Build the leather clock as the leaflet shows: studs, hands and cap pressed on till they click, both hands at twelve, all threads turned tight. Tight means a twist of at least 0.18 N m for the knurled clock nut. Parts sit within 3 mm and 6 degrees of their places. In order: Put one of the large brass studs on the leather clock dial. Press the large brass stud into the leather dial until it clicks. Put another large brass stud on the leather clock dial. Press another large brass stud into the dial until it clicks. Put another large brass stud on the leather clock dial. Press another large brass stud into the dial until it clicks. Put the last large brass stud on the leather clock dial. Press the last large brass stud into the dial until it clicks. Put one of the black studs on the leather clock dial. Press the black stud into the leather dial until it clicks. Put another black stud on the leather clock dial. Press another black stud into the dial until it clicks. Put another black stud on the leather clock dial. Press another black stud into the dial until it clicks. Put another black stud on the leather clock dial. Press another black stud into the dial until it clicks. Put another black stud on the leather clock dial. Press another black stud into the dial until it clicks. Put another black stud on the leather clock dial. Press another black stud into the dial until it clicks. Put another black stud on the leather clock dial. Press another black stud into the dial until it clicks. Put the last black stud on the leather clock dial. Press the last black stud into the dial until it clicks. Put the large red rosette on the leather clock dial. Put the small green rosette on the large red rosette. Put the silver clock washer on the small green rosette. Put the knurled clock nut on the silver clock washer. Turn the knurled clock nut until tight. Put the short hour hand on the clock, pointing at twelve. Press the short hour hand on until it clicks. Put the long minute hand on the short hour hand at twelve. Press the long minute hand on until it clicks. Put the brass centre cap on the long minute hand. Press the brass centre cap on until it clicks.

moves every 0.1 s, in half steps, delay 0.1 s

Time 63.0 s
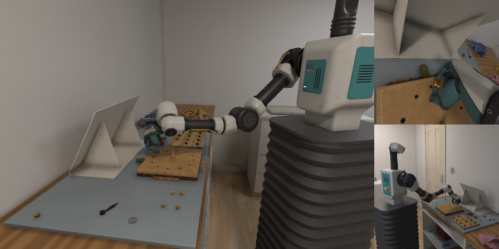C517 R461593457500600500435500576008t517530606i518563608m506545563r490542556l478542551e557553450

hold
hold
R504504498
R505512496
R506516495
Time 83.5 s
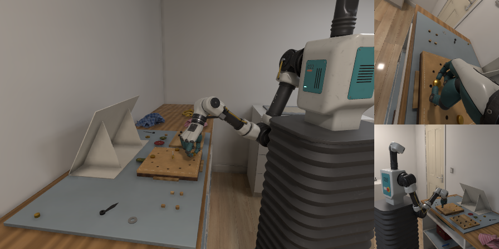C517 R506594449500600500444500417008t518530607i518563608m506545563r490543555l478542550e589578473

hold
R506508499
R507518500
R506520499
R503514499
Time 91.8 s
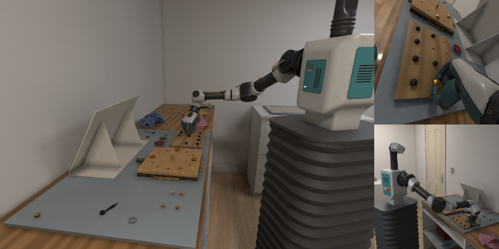C517 R504604551499600500444499417008t518530606i518562608m506544569r490540561l479539555e587538544

R504492498
R501486498i501493497m500500497r500501497l500501498
R501480498
R502464497
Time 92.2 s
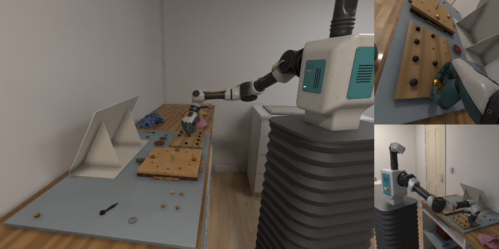C517 R504604551500600500444500417008t518530607i518562608m506544566r490540559l479540554e588537545

R504446498m500501498r500501499l500501499
R500428486
R494416462500498500500
R489430427r500502499l500501499
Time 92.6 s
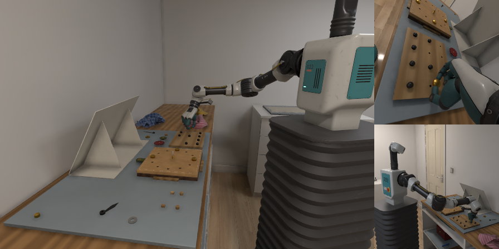C517 R504595551500600500444500417008t518530607i518562608m506545563r490541557l478541552e590530549

R481460393500498500500
R478488369500498500500
R475496362500496500500
R474496364
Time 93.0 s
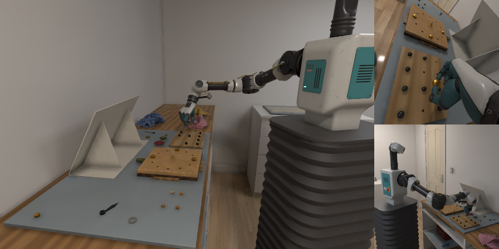C517 R501586532500600500445500416008t518530607i518562608m506545563r490543556l478542551e591529549

R475496362499498502500
R475496362499498502500
R475496362
R474498361500496500500
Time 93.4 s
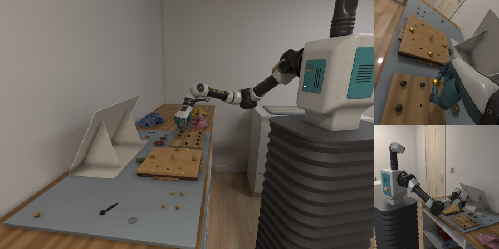C517 R495586506500600500447500416008t518530607i518562608m506545563r490543556l478542551e585549535

R474498364
R475498362500496500500
R475496362
R477496363500498500500
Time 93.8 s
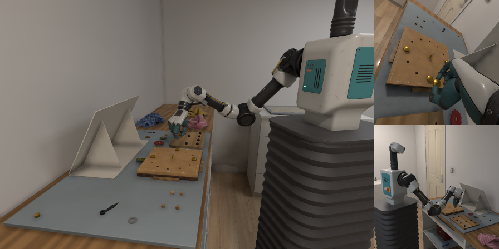C517 R490586483500600500448500415008t518530607i518562608m506545563r490543556l478542551e574564507

R477496363500496500500
R478496364t499505497
R477496363
R480500373502498501500
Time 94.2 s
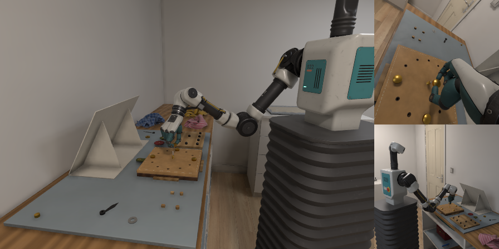C517 R484586453500600499450500413008t518530607i518562608m506545563r490543556l478542551e567567477

R482508391
R487520426501498503500
R494532462
R501534491
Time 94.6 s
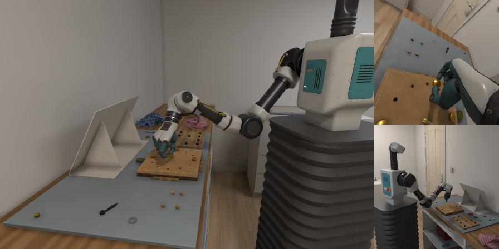C517 R480588431500600500451500413008t517530607i518562608m506545563r490543556l478542551e565563458

R503526499
R503512499
R501502498500500500500
hold
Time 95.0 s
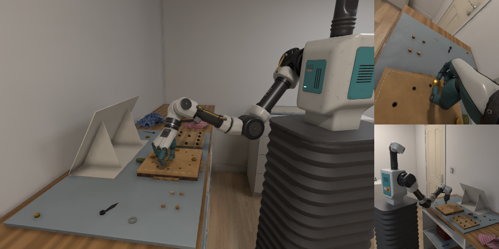C517 R480594430499600500451500413008t517530607i518562608m506545563r490543556l478542551e566564457

R501496498
hold
R503498499
R506508499
R506518499
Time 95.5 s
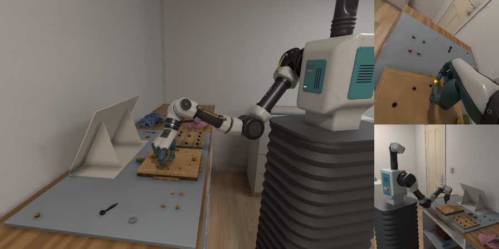C517 R480594430500600500451500413008t517530607i518562608m506545563r490543556l478542551e566564457

R506522499
R504516498
R503508499t500504498i502492496
hold
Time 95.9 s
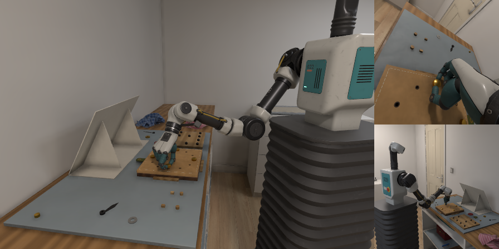C517 R480598430500600500451500413008t517530607i518562608m506545563r490543556l478542551e567565458

hold
hold
hold
hold
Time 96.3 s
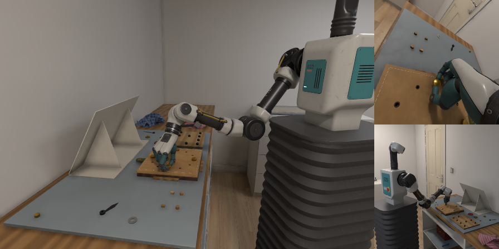C517 R480598430500600500451500413008t517530607i519562608m506545563r490543556l478542551e567565458

R503498499
hold
hold
R503504499t500502499i500496498
R503508499t500499500i500499500
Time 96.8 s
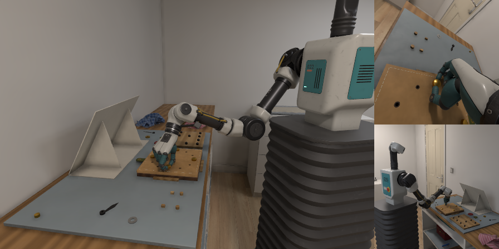C517 R480599430500600500451500413008t517530607i519562608m506545563r490543556l478542551e567565458

Rt500498500i500502500
Rt500495501i500504500
R504498498t499493501i499508500m500499503r500499502l500499501
R504496498t500495500m500500506r500497503l501498505
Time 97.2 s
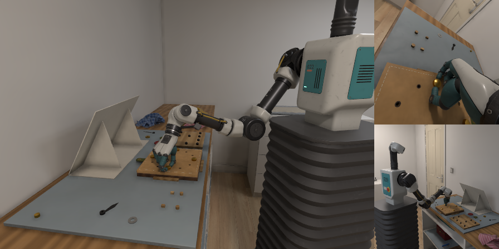C517 R481600430500600500451500413013t517527607i518565608m506545563r490543556l478542551e567565458

R503482499m500500506r500498506l500499503
R504470505t500500499i499503499m500500506r500499504l501498506
R510472517i499500499m500499505r500500503
R517488528i500499500m500499504r500500502
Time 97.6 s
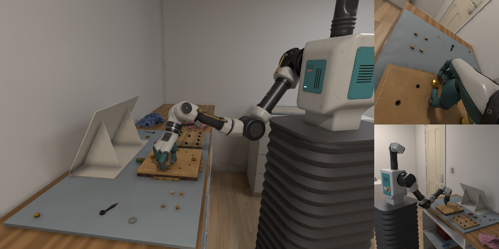C517 R481597431500600500451500413019t517523607i517572608m506544570r490540561l478540556e567565458

R518504527m500500503r500500502l500500502
R512514518r500500502
R507520507r500500502
R505528503r500500502
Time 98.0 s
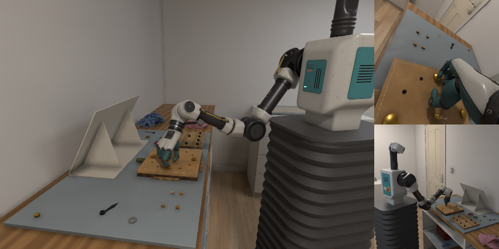C517 R483597436499600499451499413018t517523606i517570607m506544574r490540564l478539559e569567462

R503534502r500500502
R505540503i499501503
R507538504i498502505
Ri498503507
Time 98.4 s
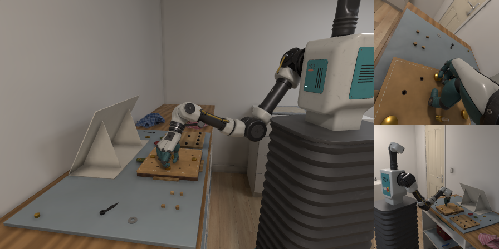C517 R483599435497600498451497413017t517524606i518568603m506544574r490540566l478539559e570567463

Ri498504508
Ri498504509
Ri498505509
R507532507i497506509
R507528507i497506509
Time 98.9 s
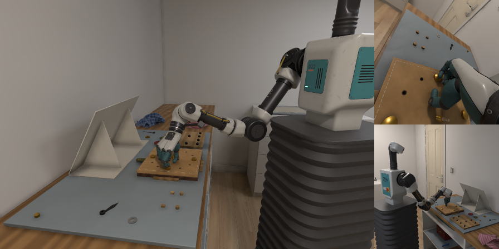C517 R483598435497600497451496413017t517524606i518568604m506544574r490540566l478539559e570568463

R505520506i497507509
R505512503
R503504502
R502496501i498506505
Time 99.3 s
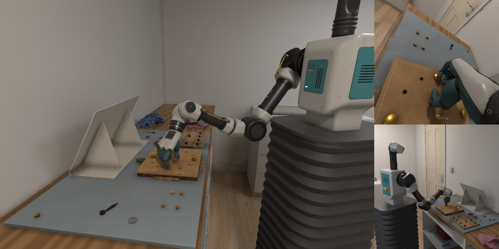C517 R483597436498600498452497413018t517524606i517569609m506544574r490540566l478539559e570568463

R501482503
R501460506i499505502
R506450531i500502499
R517458572i501496495
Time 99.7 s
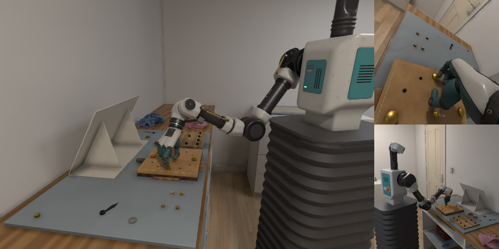C517 R484594437500600499451499413020t517524606i515575614m506544574r490540566l478539559e569567463

R525478609t500502500i501496495
R528490630i501496496
R529496636t500499500i501497498
R529498636t500501499i501495498m500500499r500500499
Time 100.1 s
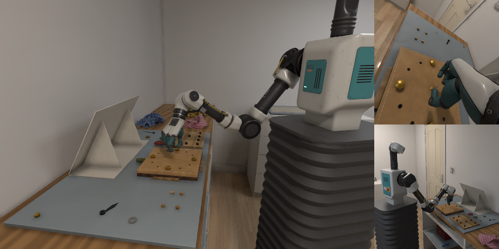C517 R487588455499600500451500413017t517525606i517571608m506544574r490540566l478539559e570569480

R529496631t500498500i500499500m500499500r499500500
R528496633t500502499i500497499m500500499r500500499
R528496633t500499500i500500501m500500501r500500501
R528498633t500503500i500497500m500500499r500500499
